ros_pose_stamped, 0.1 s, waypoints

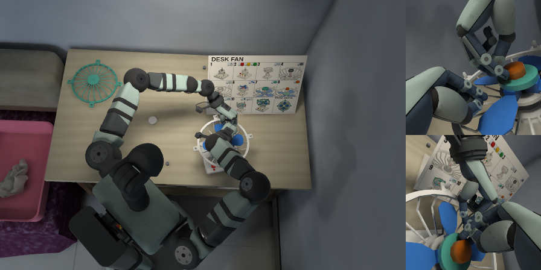R 492 14 184, 3 1 -100, 97 23 3, 0, tips 14 52 95, 20 37 103, 5 40 102, -8 36 47. L 537 28 153, -29 -49 -82, -43 84 -34, 0, tips 14 -40 99, 22 -43 106, 4 -38 104, -9 -35 50. Base. Camera -7 -260 1580, 29 23 -93, 71 -70 5
right_pose: {position: {x: 0.4919, y: 0.0139, z: 0.1836}, orientation: {x: 0.622, y: 0.783, z: 0.013, w: 0.011}}
right_gripper: {position: 0.0000}
right_thumb: {thumb_x: 0.0139, thumb_y: 0.0519, thumb_z: 0.0953}
right_index: {index_x: 0.0196, index_y: 0.0373, index_z: 0.1027}
right_middle: {middle_x: 0.0045, middle_y: 0.0399, middle_z: 0.1025}
right_ring: {ring_x: -0.0084, ring_y: 0.0365, ring_z: 0.0468}
left_pose: {position: {x: 0.5370, y: 0.0279, z: 0.1525}, orientation: {x: 0.181, y: -0.938, z: 0.221, w: 0.197}}
left_gripper: {position: 0.0000}
left_thumb: {thumb_x: 0.0135, thumb_y: -0.0395, thumb_z: 0.0992}
left_index: {index_x: 0.0222, index_y: -0.0426, index_z: 0.1057}
left_middle: {middle_x: 0.0043, middle_y: -0.0380, middle_z: 0.1036}
left_ring: {ring_x: -0.0088, ring_y: -0.0347, ring_z: 0.0503}
base: {forward: 0.0000, left: 0.0000, turn_left: 0.000}

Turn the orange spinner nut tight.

right_pose: {position: {x: 0.4898, y: 0.0141, z: 0.1834}, orientation: {x: 0.620, y: 0.785, z: 0.009, w: 0.007}}
right_thumb: {thumb_x: 0.0148, thumb_y: 0.0563, thumb_z: 0.0922}
right_index: {index_x: 0.0169, index_y: 0.0307, index_z: 0.0987}
right_middle: {middle_x: 0.0046, middle_y: 0.0330, middle_z: 0.0979}
right_ring: {ring_x: -0.0083, ring_y: 0.0362, ring_z: 0.0473}
left_pose: {position: {x: 0.5365, y: 0.0281, z: 0.1529}, orientation: {x: 0.181, y: -0.938, z: 0.222, w: 0.196}}
left_thumb: {thumb_x: 0.0106, thumb_y: -0.0339, thumb_z: 0.1012}
left_index: {index_x: 0.0226, index_y: -0.0427, index_z: 0.1058}
left_middle: {middle_x: 0.0047, middle_y: -0.0402, middle_z: 0.1044}
left_ring: {ring_x: -0.0088, ring_y: -0.0355, ring_z: 0.0498}
base: {forward: 0.0000, left: 0.0000, turn_left: 0.001}
